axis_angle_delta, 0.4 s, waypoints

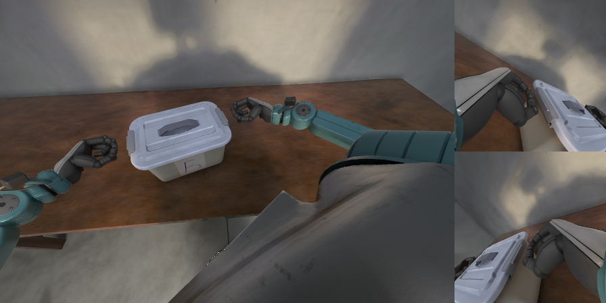R 465 -315 145, 34 91 -22, 94 -35 0, 0, tips 17 40 105, 20 50 106, 7 44 65. L 572 16 144, -26 -94 -22, -96 26 0, 0, tips 17 -39 105, 20 -51 107, 7 -44 63. Base. Head -40 54. Camera 171 -47 491, 44 -38 -81, -65 -76 0

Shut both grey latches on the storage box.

right position: -0.6 -2.2 1.7; gripper: 2.3; thumb: -0.2 -2.3 0.2; index: -0.2 2.7 0.2; middle: 0.0 0.0 0.9
left position: 0.7 2.1 1.6; gripper: 2.5; thumb: -0.3 2.3 0.2; index: -0.3 -2.6 0.1; middle: 0.0 0.1 1.0
base: 0.0 0.0 0.0
